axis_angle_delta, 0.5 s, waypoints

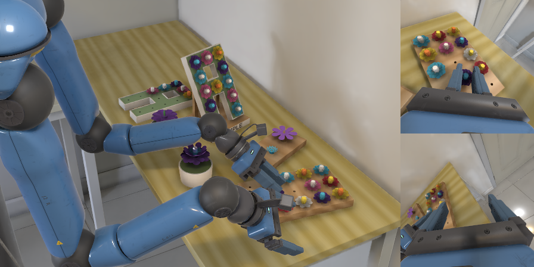R 568 -229 129, 74 18 -65, -11 -92 -38, 94. L 610 -5 58, 67 -43 -60, -54 -84 0, 25. Base. Camera 252 -1011 922, 13 82 -55, 98 -17 -2

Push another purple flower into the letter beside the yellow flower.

right position: 0.0 0.0 0.0
left position: -0.1 0.0 -0.5; gripper: 0.9
base: 0.0 0.0 0.0
